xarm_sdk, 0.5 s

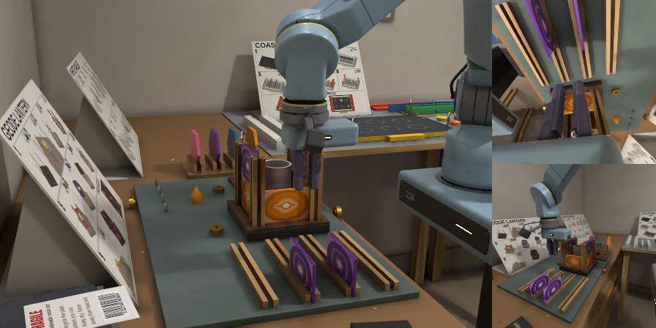R 528 198 152, 0 -1 -100, 100 0 0, 12. Base. Camera 806 905 406, -25 -92 -29, -97 26 0
arm.set_servo_cartesian([528.3, 198.3, 152.3, -179.8, 0.5, 90.1])
arm.set_gripper_position(142)
base.move(0.0, 0.0, 0.0)

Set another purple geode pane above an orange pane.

arm.set_servo_cartesian([557.1, 270.0, 105.1, -180.1, 0.2, 90.1])
base.move(0.1, 0.1, 0.0)
